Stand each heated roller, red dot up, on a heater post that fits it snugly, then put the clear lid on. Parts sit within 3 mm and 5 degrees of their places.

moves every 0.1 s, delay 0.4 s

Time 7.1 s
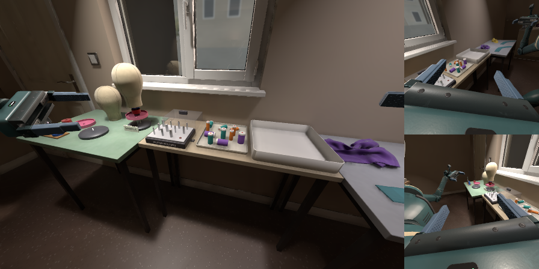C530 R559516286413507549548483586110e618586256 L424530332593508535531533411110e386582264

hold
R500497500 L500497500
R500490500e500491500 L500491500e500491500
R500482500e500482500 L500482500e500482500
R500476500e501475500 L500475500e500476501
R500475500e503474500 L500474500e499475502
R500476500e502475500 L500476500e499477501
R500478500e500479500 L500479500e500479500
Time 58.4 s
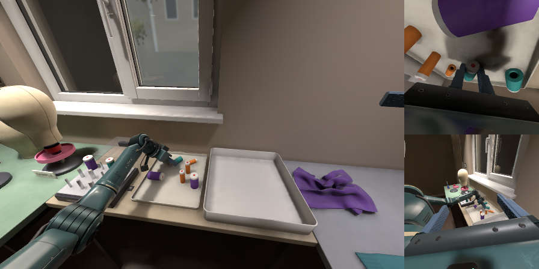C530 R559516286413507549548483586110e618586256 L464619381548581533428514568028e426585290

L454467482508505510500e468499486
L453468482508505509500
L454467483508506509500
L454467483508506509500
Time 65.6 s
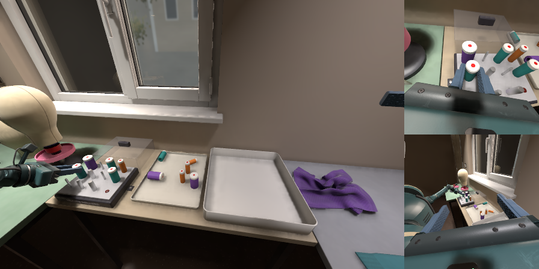C530 R559516286413507549548483586110e618586256 L371601353531556576592502461028e379588243

hold
hold
L500494500
L500486500
L501473500
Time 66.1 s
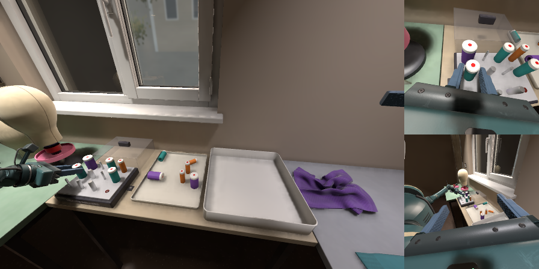C530 R559516286413507549548483586110e618586256 L371602353531557576592502461035e380588243

L503465500
L514471500500501500500
L527485500499502500505
L542495500499503500500e504506500
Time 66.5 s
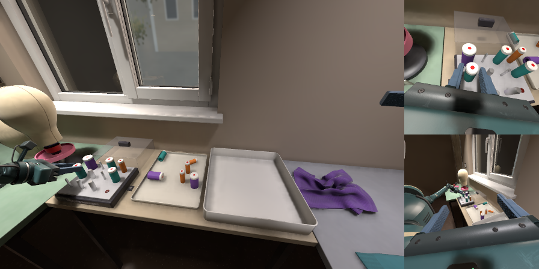C530 R559516286413507549548483586110e618586256 L371598353531557576592502461035e379587243

L552498500499504500500e507510501
L559500500499504501500e508510503
L559501500498504501500e508509506
L559500500498505500500
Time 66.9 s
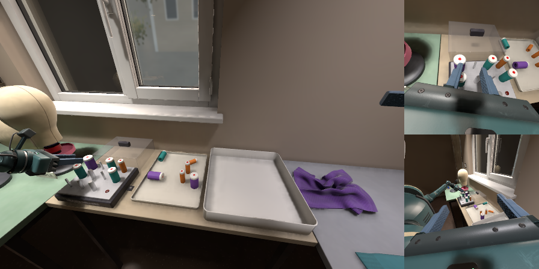C530 R559516286413507549548483586110e618586256 L379588353532558575591502459040e377583244

L559501500499505500500
L559500500499504500500
L559501499498504500500
L558503499498505500500e519511520
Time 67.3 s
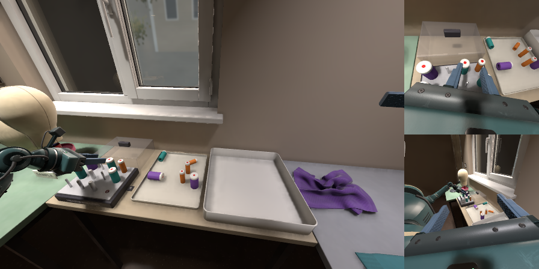C530 R559516286413507549548483586110e618586256 L402588353535560572589502454040e380587245

L558507500499505500500
L558510500499504500500
L558512500499504500500
L557512500499504500500
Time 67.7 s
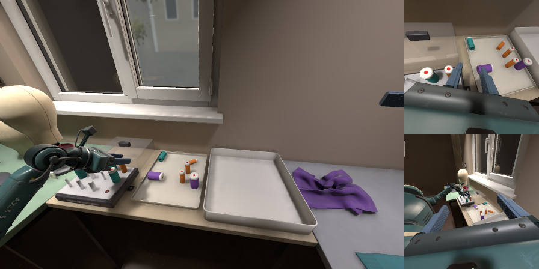C530 R559516286413507549548483586110e618586256 L427588353540562568586501449040e385590252

L557513499498504500500
L555513499498504501500
L552512499499504501500
L538509500499503500500
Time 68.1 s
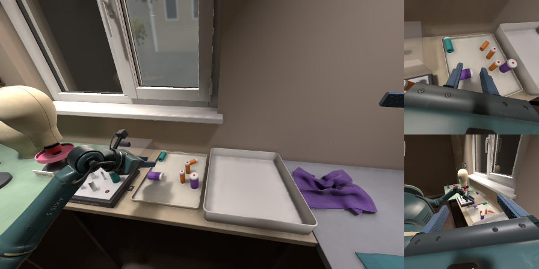C530 R559516286413507549548483586110e618586256 L451593353544562565583501444040e394596260

L522505500e516506506
L508502500
hold
L500500500
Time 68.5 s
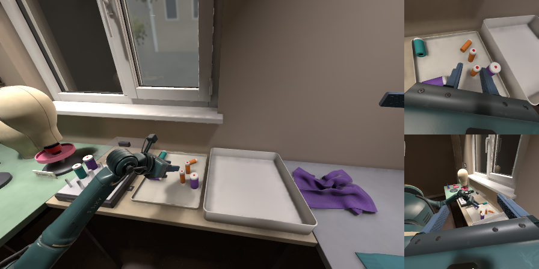C530 R559516286413507549548483586110e618586256 L473598352546564561579501439040e406599267

hold
L500501500
L500503500
L501506501
L502514503
L504521505
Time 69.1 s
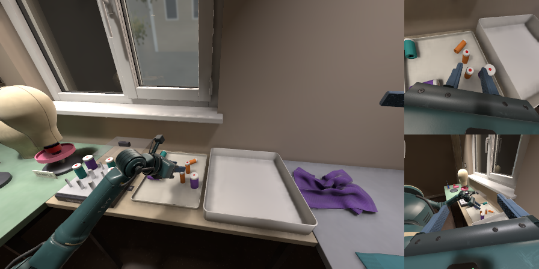C530 R559516286413507549548483586110e618586256 L477598352547564560579500439040e410601269

L505526506
L505525506
L504518504
L502509502
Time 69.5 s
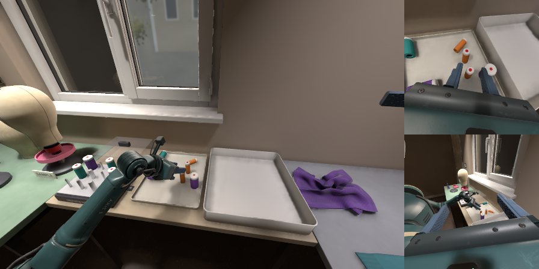C530 R559516286413507549548483586110e618586256 L477601353547564560579500439040e410601268

hold
hold
L500500500500501500460
hold
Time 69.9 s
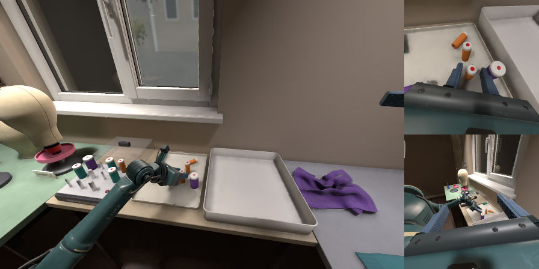C530 R559516286413507549548483586110e618586256 L479611355547564560579500439040e412604266

hold
hold
hold
hold
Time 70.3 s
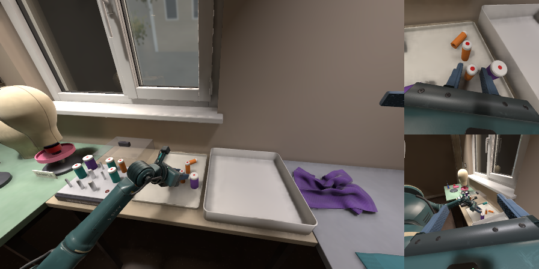C530 R559516286413507549548483586110e618586256 L480611355548564560578500438034e412604266

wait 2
L494497500500499500500
L486491500500498500500
L472481501500496500500
L460473501500494500500
L453469501500492500500
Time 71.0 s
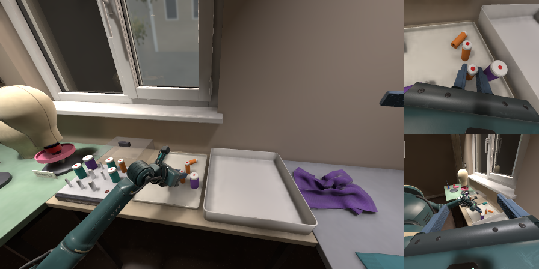C530 R559516286413507549548483586110e618586256 L480611355548564560578500438021e412604266

L451469501500492500500
L451468501500492500500
L451468501500492500500
L450470501500492500500e481486496
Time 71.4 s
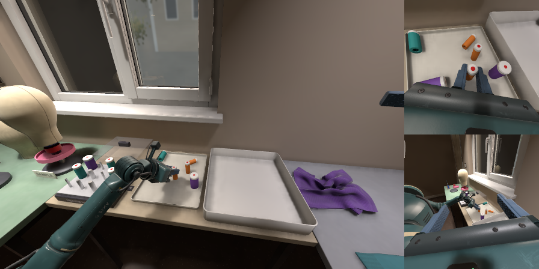C530 R559516286413507549548483586110e618586256 L469605355544564563582500442021e406601265

L449472501500492500500
L447481501500492500500
L444488501500491500500
L442496501500490500500
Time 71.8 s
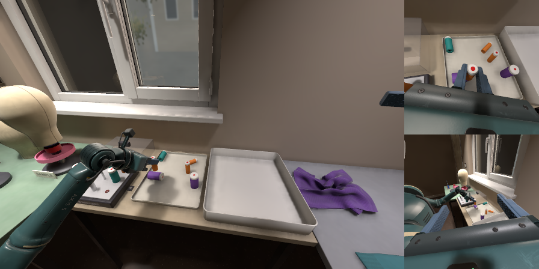C530 R559516286413507549548483586110e618586256 L449591356537564567588500452021e396595263

L441499501500490500500
L441501501500490501500e487494484
L441500501500491500500e489494486
L444500501500491500500e490493488
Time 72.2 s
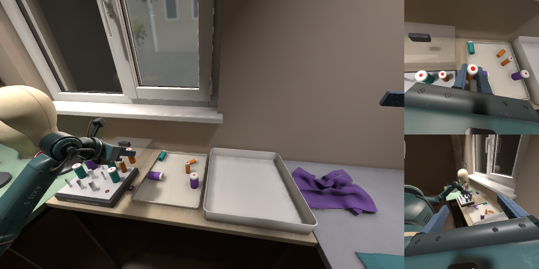C530 R559516286413507549548483586110e618586256 L427583356528564571593500463021e388589259

L448500501500491500500e491492491
L462500500500493501500e494495494
L477500500
L491500500
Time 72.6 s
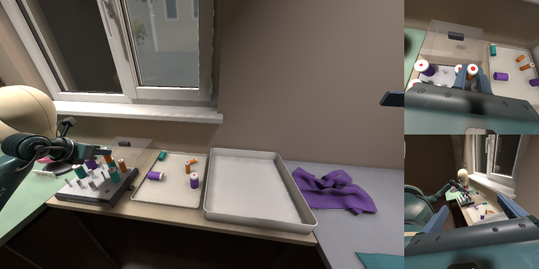C530 R559516286413507549548483586110e618586256 L402583357518564574597500476021e382586253

L497500500500499500500
L500500500
hold
hold
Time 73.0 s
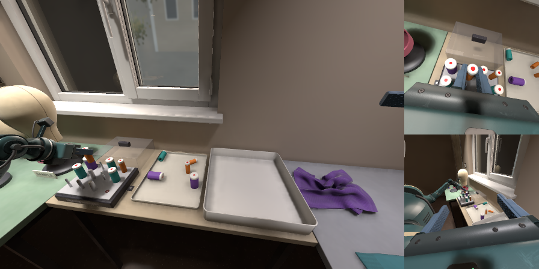C530 R559516286413507549548483586110e618586256 L386583357511565576599500485021e379584250

hold
L501500500
hold
L501501500
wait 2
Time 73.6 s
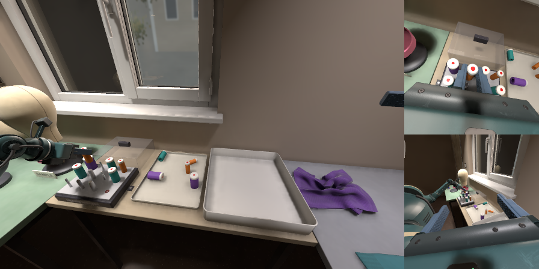C530 R559516286413507549548483586110e618586256 L385583357511565576599500486021e379584250

hold
L501501506
L502502513
L503506519
L503508520500500501500
L502512516
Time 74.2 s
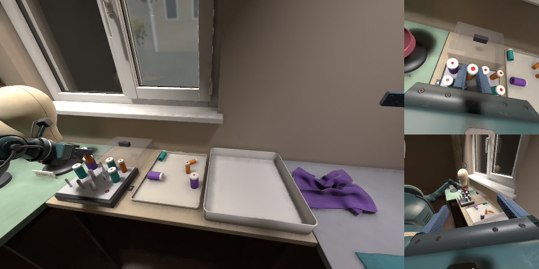C530 R559516286413507549548483586110e618586256 L385583357511565576599500486021e379584250

L501514509
L500516503
L500516501
L500517500
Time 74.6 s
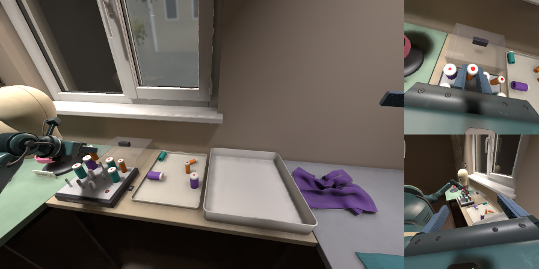C530 R559516286413507549548483586110e618586256 L386585364510565575599501486021e382584256

L500519500
L500523500
L501527500
L501526501
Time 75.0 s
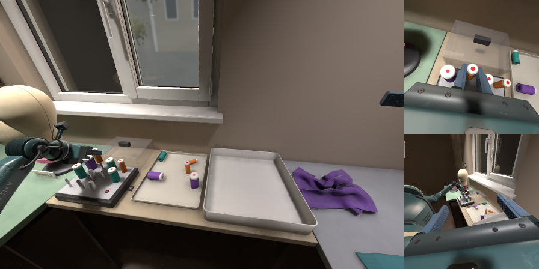C530 R559516286413507549548483586110e618586256 L386591366510565576599501486021e383586256

L501523502
L501517502
L501512502
L501509501
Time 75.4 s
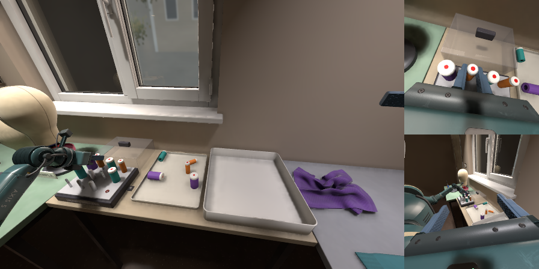C529 R559516286413507549548483586110e618586256 L386598366510564576599501486021e384588254

L501505501498500500510
L501504500498500500507
L501503500
hold
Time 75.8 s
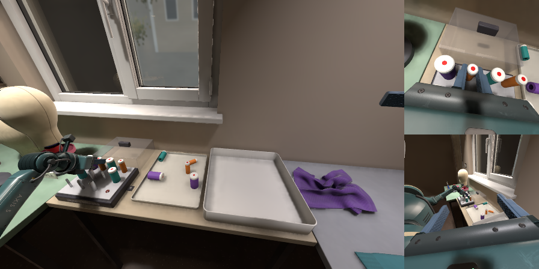C529 R559516286413507549548483586110e618586257 L386602367510564577599501486021e385590254

hold
hold
hold
hold
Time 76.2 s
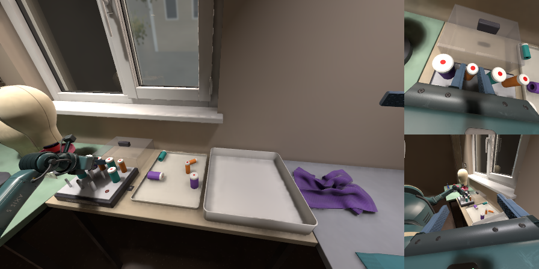C530 R559516286413507549548483586110e618586256 L386603366510565575599501486028e385590253

hold
hold
hold
L499500500
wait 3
L500494500e502501501
L500487500
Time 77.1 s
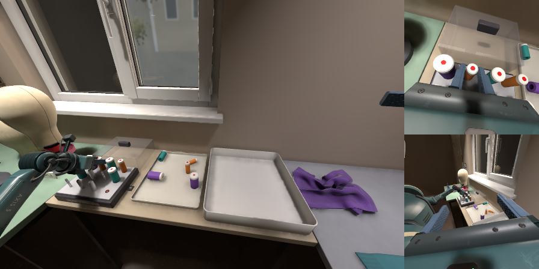C530 R559516286413507549548483586110e618586256 L386603366510565575599501486028e385590253

L501471500500502501500
L500458499498504503500
L501454499497508506500
L504461498495512509517
L511476498494515510500
